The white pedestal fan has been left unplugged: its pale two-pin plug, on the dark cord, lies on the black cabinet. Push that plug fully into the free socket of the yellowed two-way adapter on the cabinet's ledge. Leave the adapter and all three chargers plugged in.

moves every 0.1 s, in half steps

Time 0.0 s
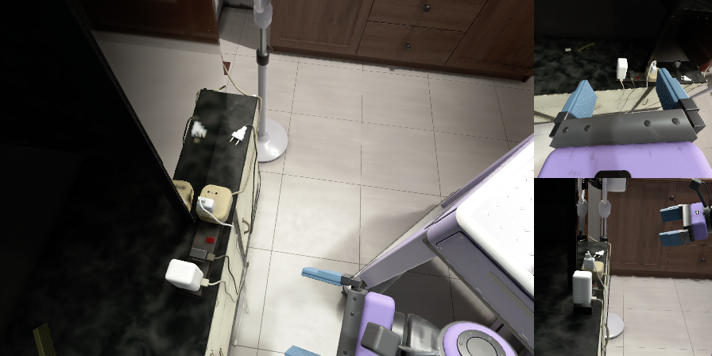C563 R511613257409529531522471593094e601548163

R502498501500500500460
R491512502502494494460
R475534501502488486460
R454560507501478475463
R439586517500468465500
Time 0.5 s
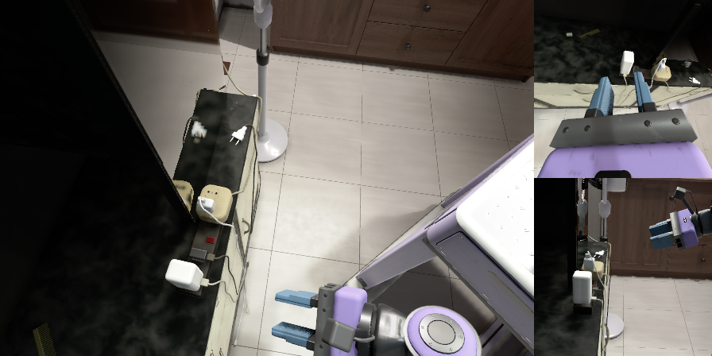C563 R504623258411541520506467594034e591548167

R436598533495462461500e343500589
R440596547490460464500e340512605
R447588561486462469500e349528616
R453582574485462473500
R461570584483462478500
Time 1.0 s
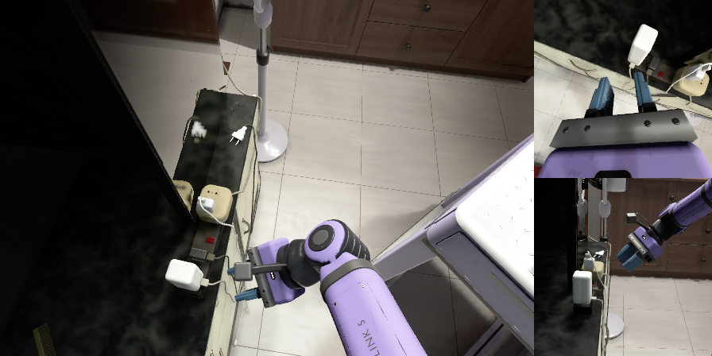C563 R488648273427566485464480591034e550555195

R466562594480464482500
R470552604481468486500
R474542609484470491500
R481534615485470496500
R485526616486474498500
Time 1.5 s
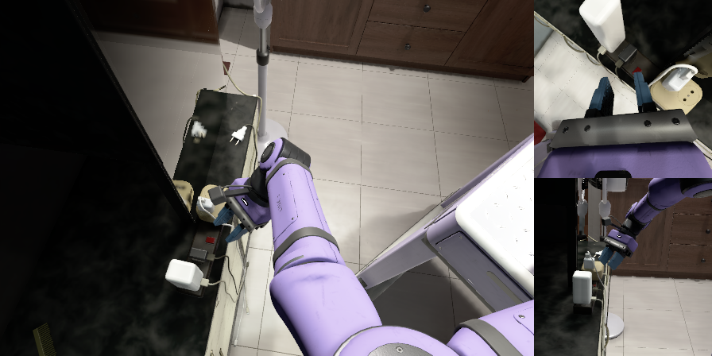C563 R480662302443569455437499578034e526571234

R489522622487476500500
R495518624489478501500
R500516621491480502500
R502516621493482504500
R508514623494484505500
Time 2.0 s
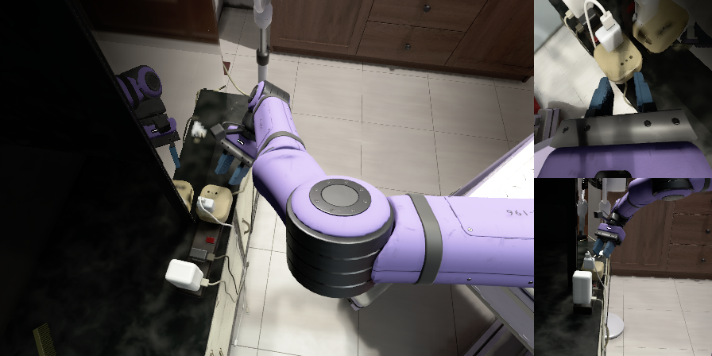C563 R478668336453563438423505564034e520585274

R511514620498486506500e518526639
R515514625500488506500e527522641
R518512622500488506500
R523514613501490504500
R524514605501492502500
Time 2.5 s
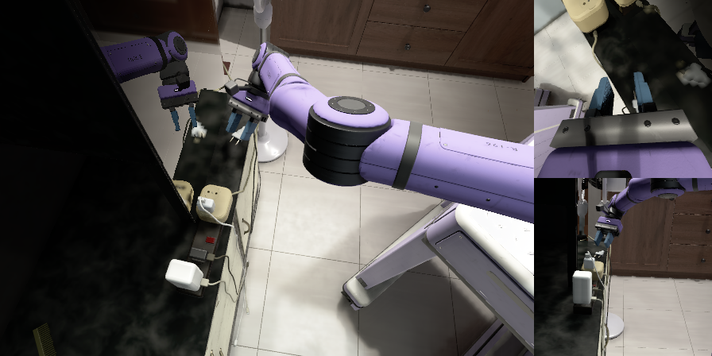C563 R483672369459561433416502554034e529594311

R520510581503494503500
R516506559503496503500e536508569
R508502529e521494544
R504498514
hold
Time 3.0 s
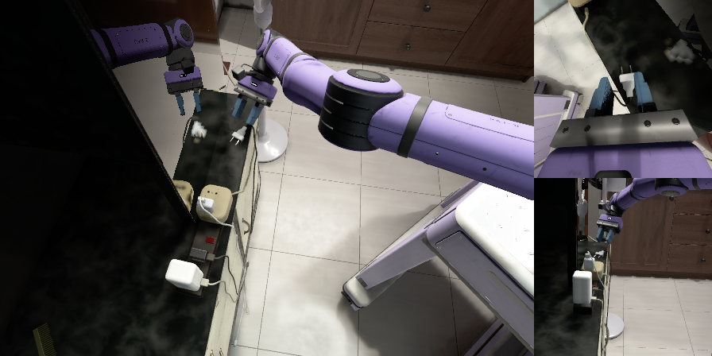C563 R485674380460562432414500551034e536596327

hold
hold
R502496501
R502500501
R500510500
R496522501
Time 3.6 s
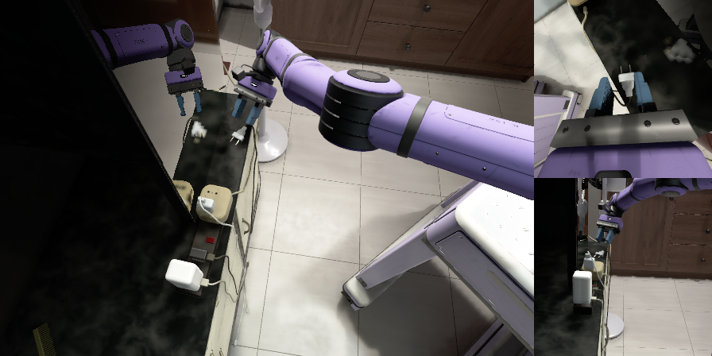C563 R485675380460562432414500551034e537597327

R498530501
R499532502
R500528500
R502522499
R502514501
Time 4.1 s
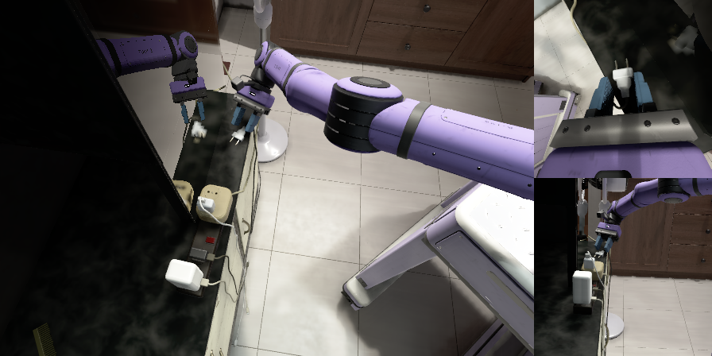C563 R484684380460562432414500551034e540603330

R502508501
hold
hold
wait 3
R504494499
hold
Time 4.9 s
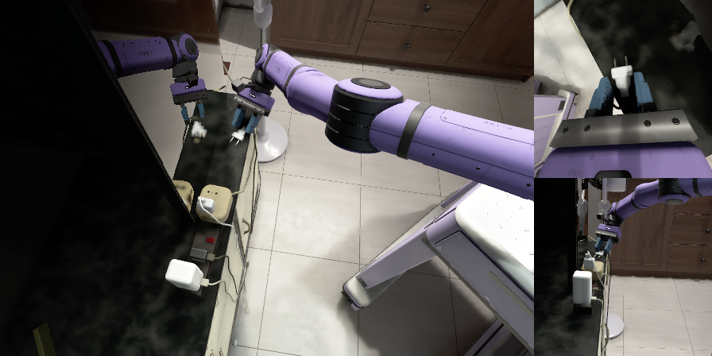C563 R484685380460562432414500551034e540604330

hold
R502498501499500502466
hold
hold
hold
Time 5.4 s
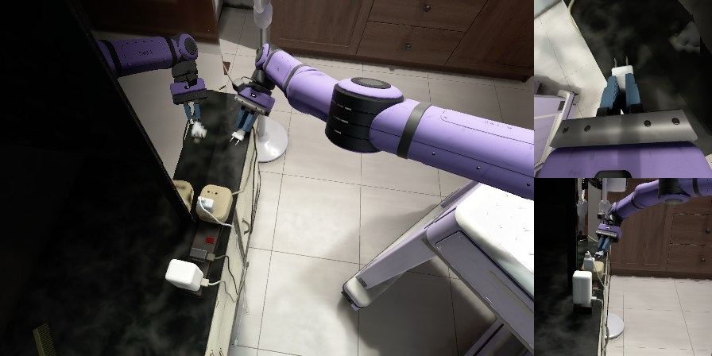C563 R484685380459561432414500551011e541604331

hold
hold
R518480495499504496500
R535460487495510488500
R539440472486524469500
R541434460477538452500e458414450
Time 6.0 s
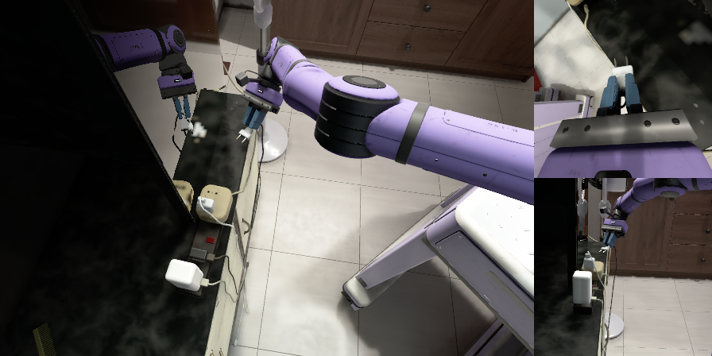C563 R491676376460563434424517562011e534596323

R531436451473544442500e465412450
R520446447472548440500e473418457
R509456446472550438500e479424458
R505460447474550438500e481438457
R501466446476550441500e482452449
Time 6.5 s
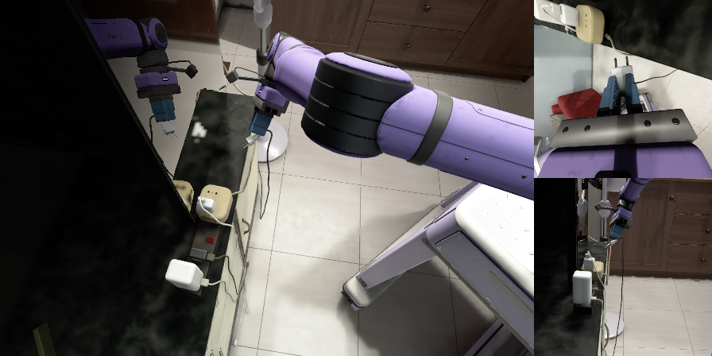C563 R495664362466568435483563576011e527574311

R497470447478552441500e484462447
R492474448478554441500e486466448
R490474447478554441500e488468449
R489478447479554442500e490472449
R484480447481556442500e490474449
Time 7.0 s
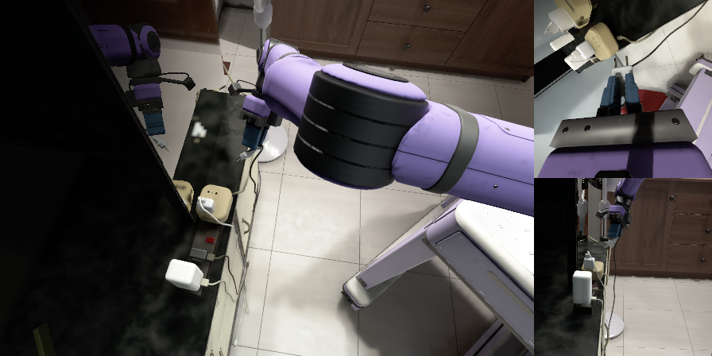C563 R492658348471573438556566551011e523564296

R480484446481558442500e492478450
R476486447483556445500e493482452
R468488447483556445500e495486453
R461492449484556447500e496492457
R453494453485554452500
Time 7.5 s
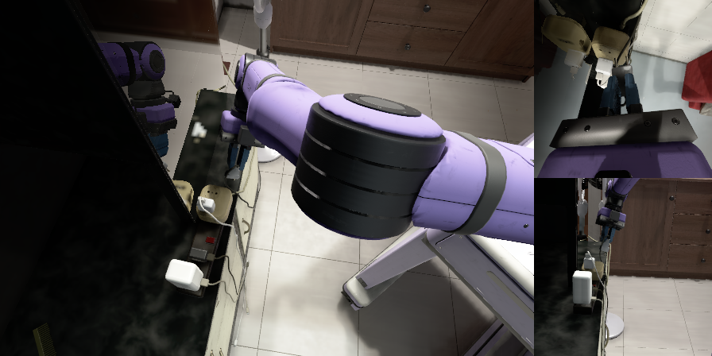C563 R483656333477577440596529500011e521560282

R447498461488548457500
R452500473493536469500
R463502483495522482500
R481500492498510491500
R496498499501504498500
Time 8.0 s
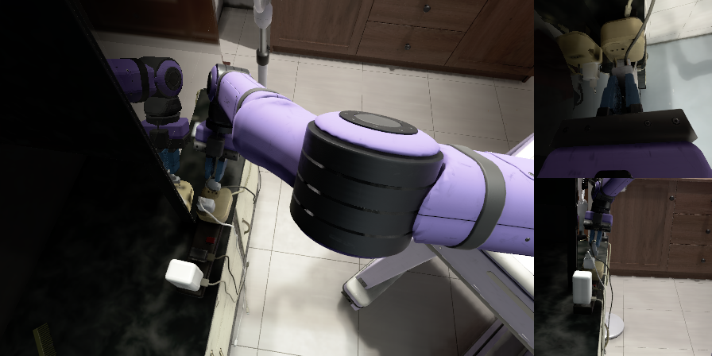C563 R473656328479579442597507475011e521561279

hold
hold
hold
hold
hold
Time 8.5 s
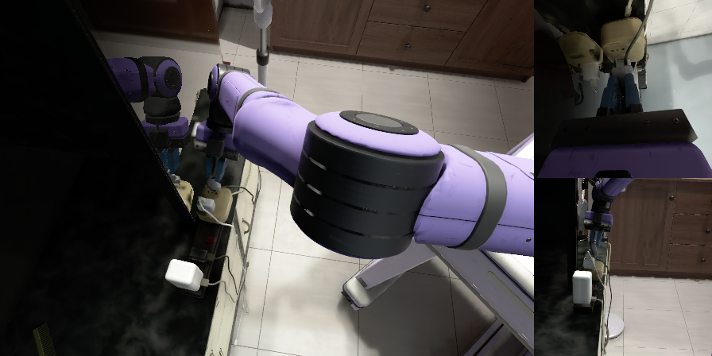C563 R473656328479578442597507475011e521561279

hold
hold
R509490498
R520482495
R533478493
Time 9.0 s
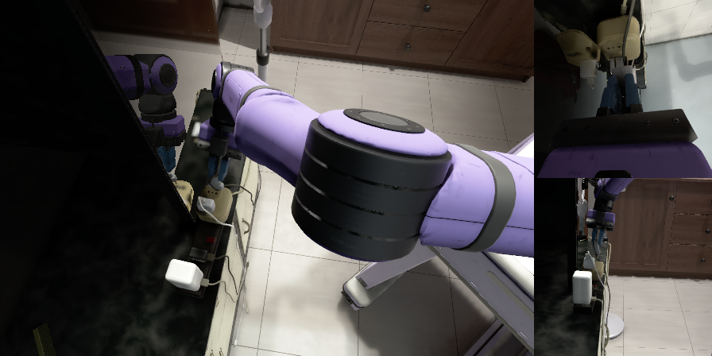C563 R475654328478579442596508475011e521559278

R541478489
R548480487e502480478
R548484485e502484478
R539490487
R530494490
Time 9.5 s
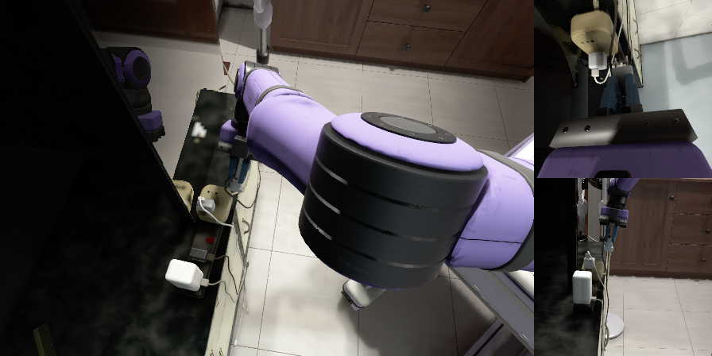C563 R487651324478578442596508475011e522553272

R518496497
hold
hold
hold
hold
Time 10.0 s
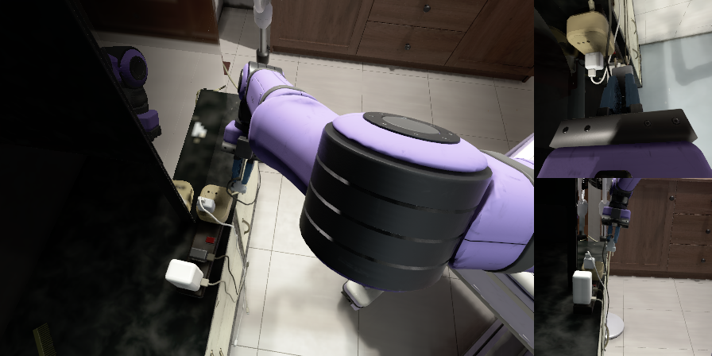C563 R488651324479578442597508475011e522552272

hold
hold
hold
hold
hold
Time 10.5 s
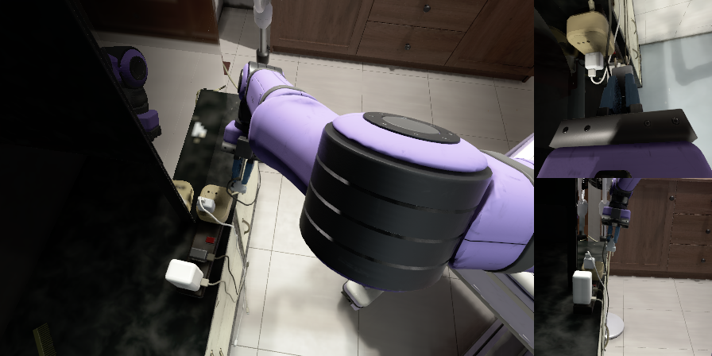C563 R488651324479578442597508475011e522552272

hold
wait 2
R501496502513500498500
R499494504531500494500
R493494504537500494500
R487496509535500496500
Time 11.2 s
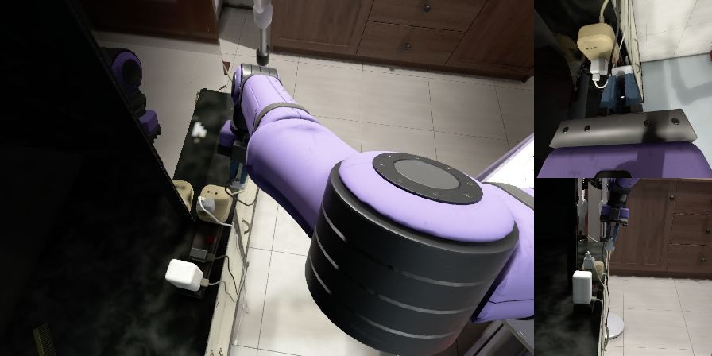C563 R486650326482590459597509477011e523552263

R478498512526500495500
R469502512520500497500
R465510513e495528496
R464512510
R467514507489500503500
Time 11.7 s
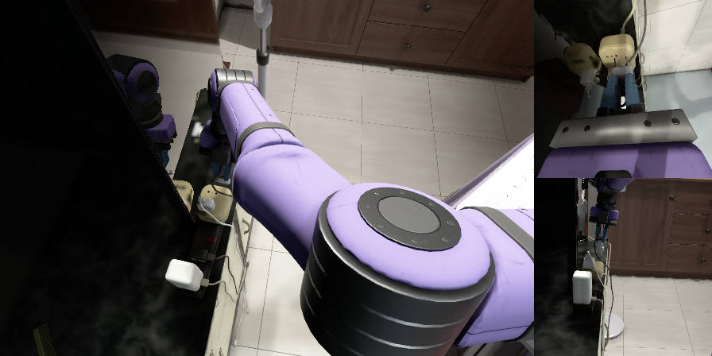C563 R477653328483594469597510478011e522557259

R473514500476500505500
R482510499469502506500
R490506499467502505500
R496502499471500506500
R501500498476500505500
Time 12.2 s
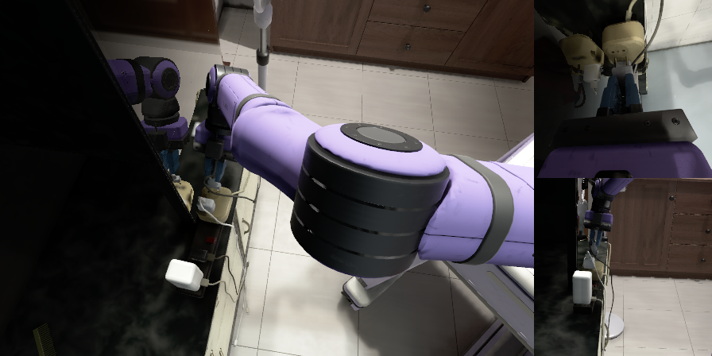C563 R473656328479581445597508475011e521560275

R501498498485500502500
hold
hold
hold
R502498501500500500506
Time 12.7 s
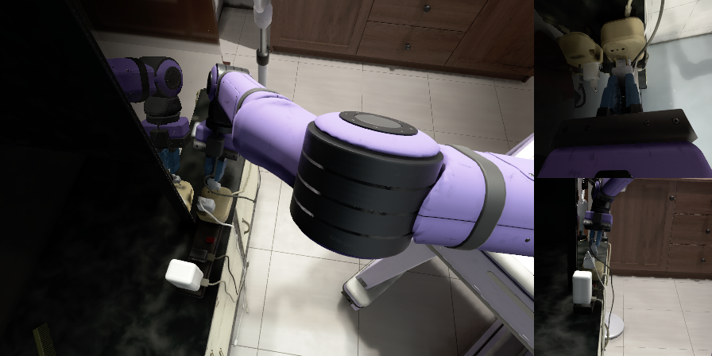C563 R472656328479578442597507475011e521561279

R500502500
R498504499
R498504499
R500504500499500502506
R502506501
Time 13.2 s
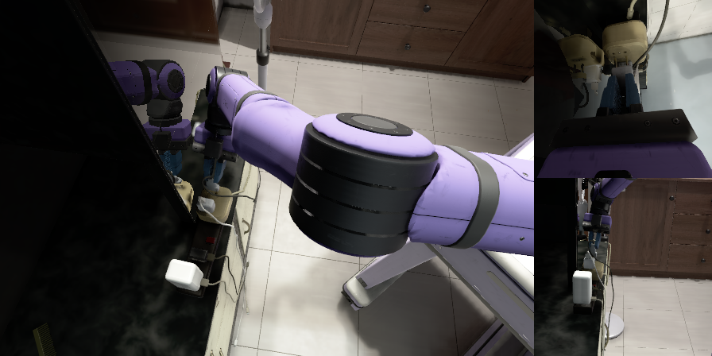C563 R472658328479578441597507475012e521562279

R502506501
R500506500
R500506500
R502506501
R502506501
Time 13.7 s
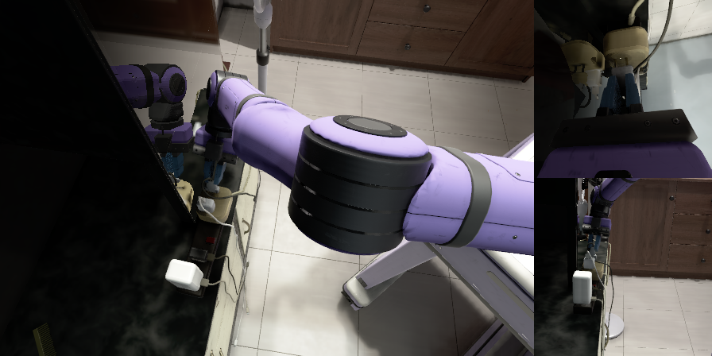C563 R471661328479578441597507475012e521564280

R502508499
R502510499
R502510499
R501512498
R501512498502502501500
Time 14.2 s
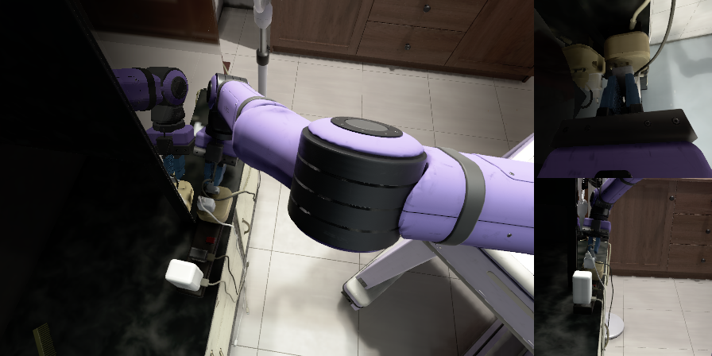C563 R471663329479578441596507475012e521566281

R501512498501504502500
R501514498501506502506
R499516498501506502506
R499518498503506503500
R501518498504506501500
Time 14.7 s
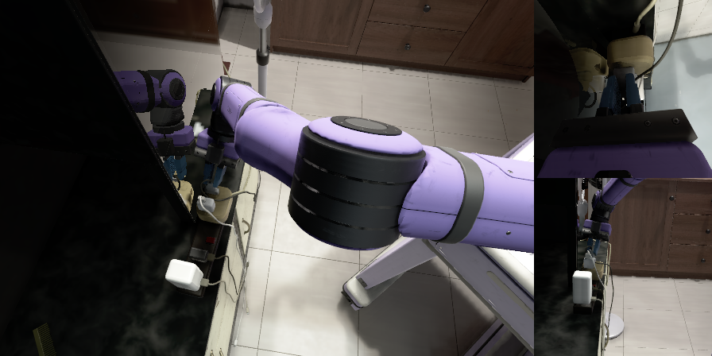C563 R470665329474577442595510470013e521566282

hold
R501508496
R501504496
R501502496
R503498497
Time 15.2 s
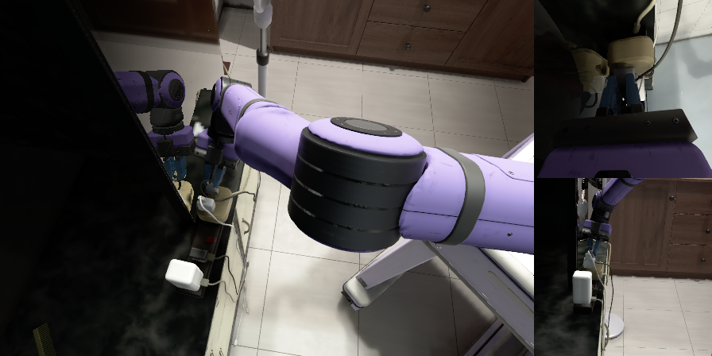C563 R470665329474578443595510469013e521566281

R502496499
hold
hold
R502496499499500502523
hold
R502496501
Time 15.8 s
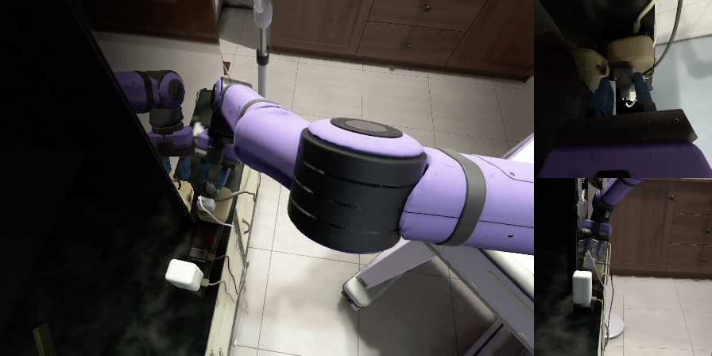C563 R470665329473578443595510469036e521566281

R502496501
R505490504e499502498
R510482509
R518470518
R531454528
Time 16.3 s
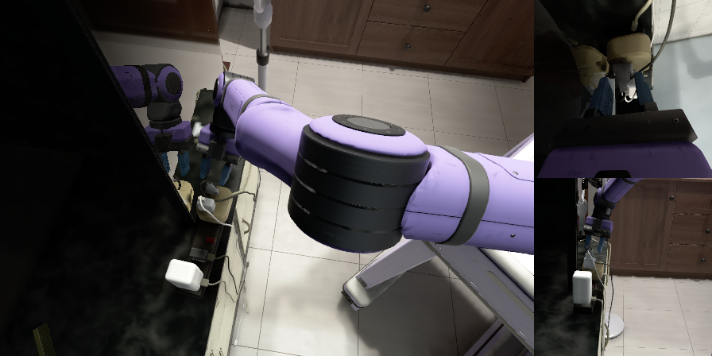C563 R472661331473578443595510469036e521564281

R545442532
R556438531
R557444527
R550454521e506470502
R534470512
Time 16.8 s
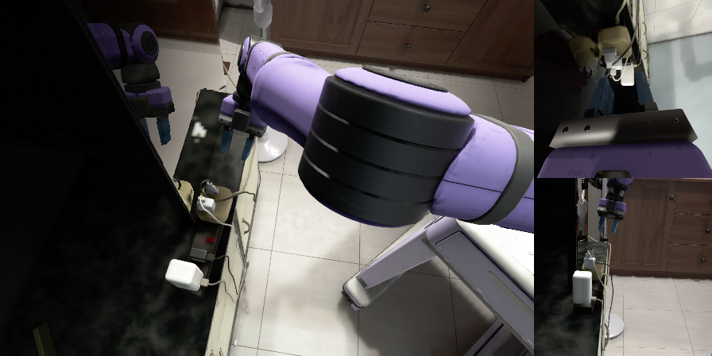C563 R485647339473578443594510469036e523552283

hold
R506496502
hold
hold
hold
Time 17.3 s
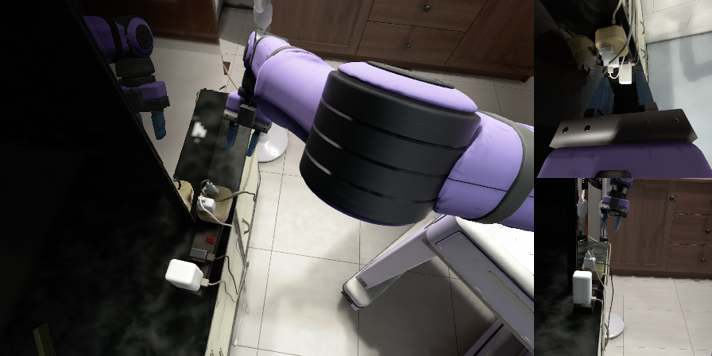C563 R487646339473578443595510469036e523551283

hold
hold
hold
hold
hold
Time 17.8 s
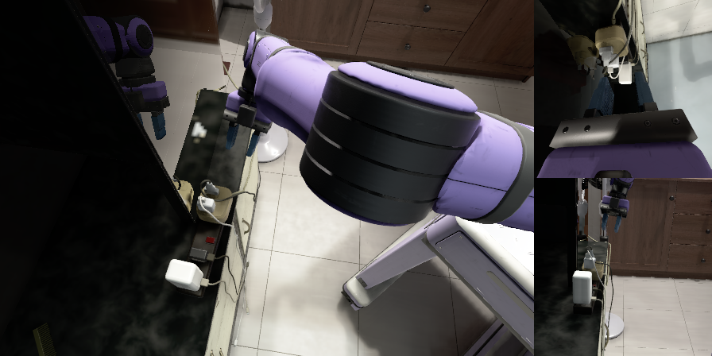C563 R487646339473578443595510469036e523552283

done
